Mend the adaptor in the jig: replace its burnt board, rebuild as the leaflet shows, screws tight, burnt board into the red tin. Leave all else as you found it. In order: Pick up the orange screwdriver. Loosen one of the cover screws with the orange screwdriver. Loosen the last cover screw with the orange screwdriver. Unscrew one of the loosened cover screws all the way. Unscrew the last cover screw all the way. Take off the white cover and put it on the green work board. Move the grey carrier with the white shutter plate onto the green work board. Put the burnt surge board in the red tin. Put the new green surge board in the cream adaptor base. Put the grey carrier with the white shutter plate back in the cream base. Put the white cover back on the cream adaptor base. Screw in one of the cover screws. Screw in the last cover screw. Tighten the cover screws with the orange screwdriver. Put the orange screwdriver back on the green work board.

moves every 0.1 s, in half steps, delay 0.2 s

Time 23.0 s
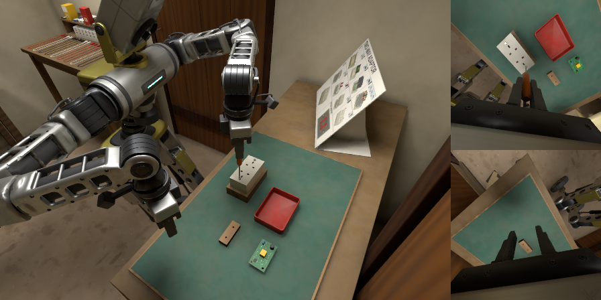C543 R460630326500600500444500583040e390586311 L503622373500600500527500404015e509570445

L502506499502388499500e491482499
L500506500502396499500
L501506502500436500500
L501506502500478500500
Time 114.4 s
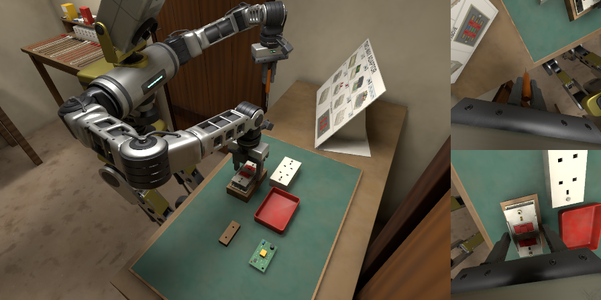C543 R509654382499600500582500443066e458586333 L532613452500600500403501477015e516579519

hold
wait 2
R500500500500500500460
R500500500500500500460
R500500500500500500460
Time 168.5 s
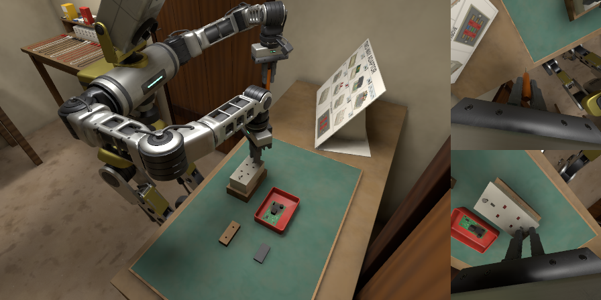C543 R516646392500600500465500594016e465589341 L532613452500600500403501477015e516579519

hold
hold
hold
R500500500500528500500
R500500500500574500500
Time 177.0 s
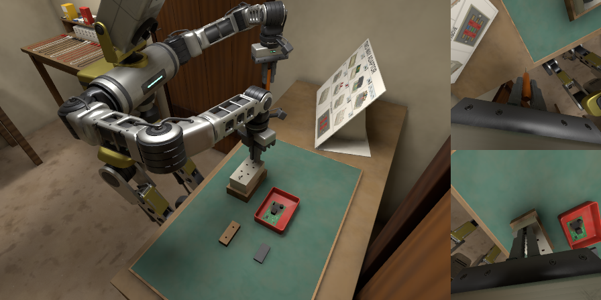C543 R516647392500600500545500411006e465584342 L532613452500600500403501477015e516579519

R500500500500616500500
R500500500500616500500
R500500500500616500500
R500500500500616500500
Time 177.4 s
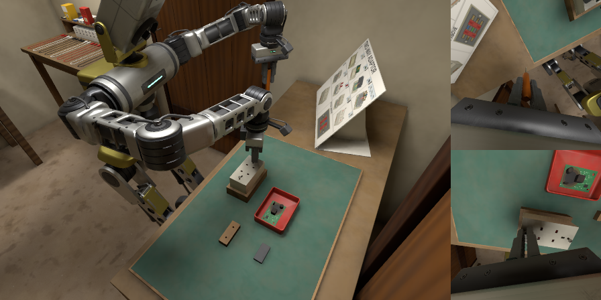C543 R516647392500600500459500409006e465583342 L532613452500600500403501477015e516579519

R500500500500614500500e499484504
R500500500500614500500
R500500500500616500500
R500500500500608500500
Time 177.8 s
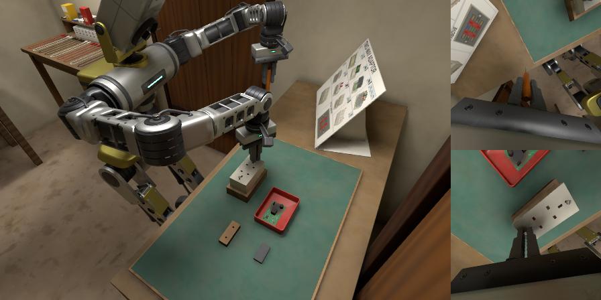C543 R516647392500600500403500474006e465580343 L532613452500600500403501477015e516579519

R500500500500566500500
R500500500500522500500
hold
hold
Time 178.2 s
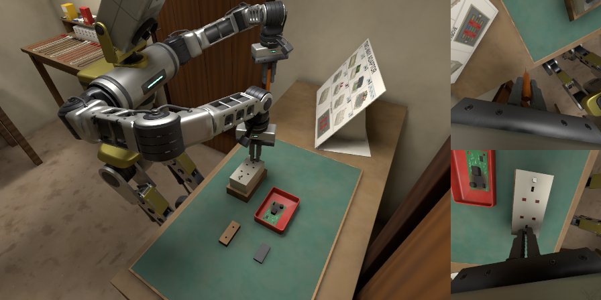C543 R516647392500600500403500525006e465578343 L532613452500600500403501477015e516579519

R500500500500500500510
hold
hold
hold
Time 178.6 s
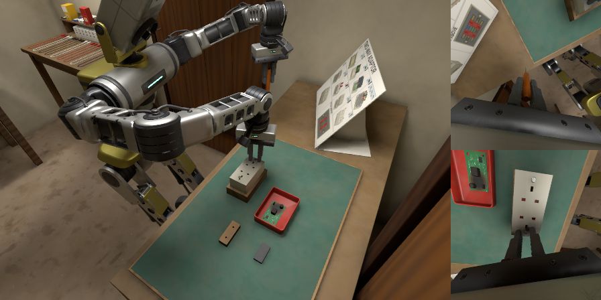C543 R516647392500600500403500526016e465578343 L532613452500600500403501477015e516579519

R500500500500474500500
R500500500500426500500
R500500500500394500500
R500500500500386500500
R500500500500386500500
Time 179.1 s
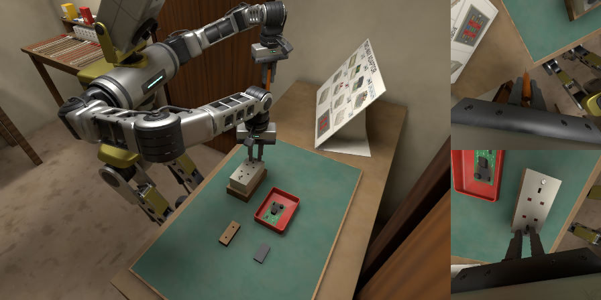C543 R516647392500600500401500489016e465580343 L532613452500600500403501477015e516579519

R500502500500386500500
R500500500502384499500
R500500500500384500500e499504498
R500500500499384498500
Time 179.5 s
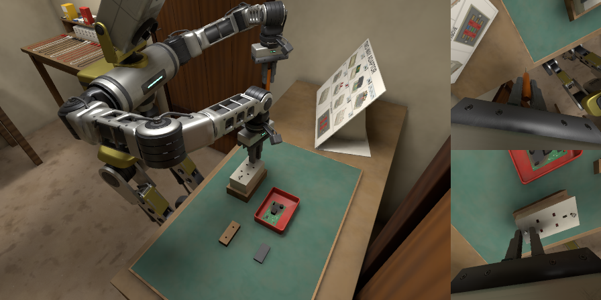C543 R516647392500600500446500416016e465583342 L532613452500600500403501477015e516579519

R500500500500384500500
R500500500500386500500
R500500500500386500500
R500500500500384500500
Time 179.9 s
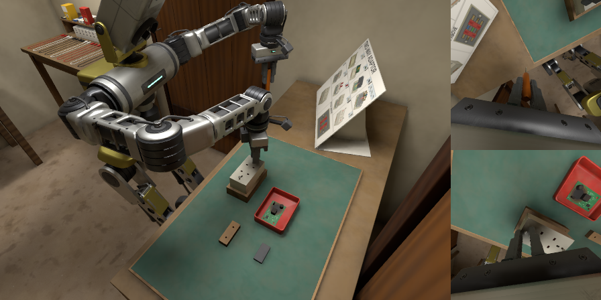C543 R516647392500600500531500405016e465585342 L532613452500600500403501477015e516579519

R500500500500384500500
R500500500500386500500
R500500500500386500500
R500500500500384500500
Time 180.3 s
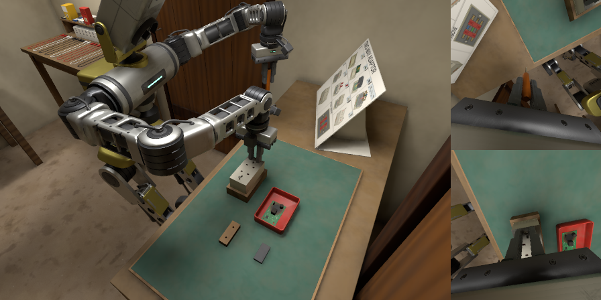C543 R516647392500600500593500463016e465587342 L532613452500600500403501477015e516579519

R500500500500384500500e500500500
R500500500500384500500
R500500500500384500500
R500502500500384500500
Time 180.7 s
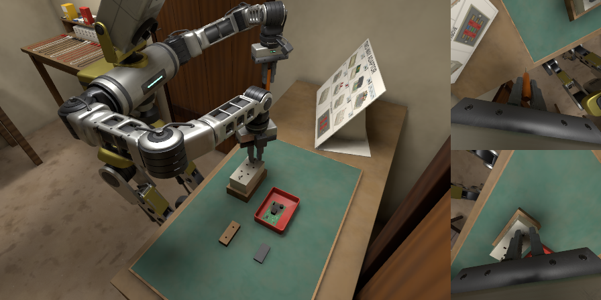C543 R516647392500600500587500549016e465587341 L532613452500600500403501477015e516579519

R500500500500386500500
R500498500500386500500
R500500500500384500500
R500502500500410500500
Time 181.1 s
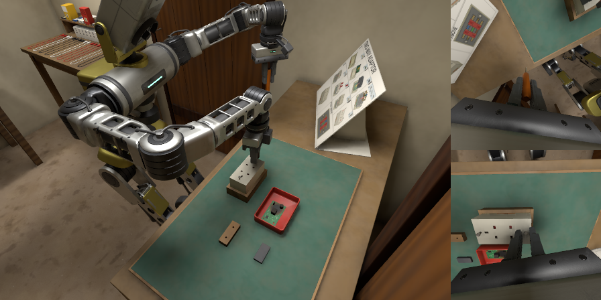C543 R516647392500600500517500598016e465589341 L532613452500600500403501477015e516579519

R500500500500458500500
hold
hold
hold
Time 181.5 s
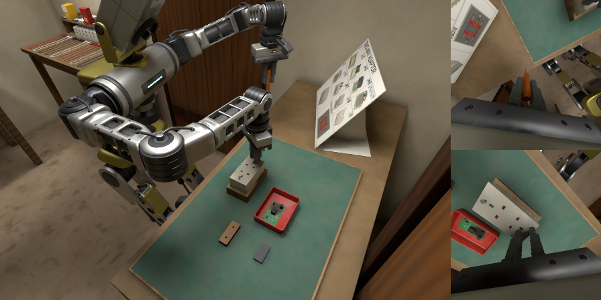C543 R516647392500600500466500594016e465590341 L532613452500600500403501477015e516579519

R500500500500500500484
hold
hold
hold
R500500500500528500500
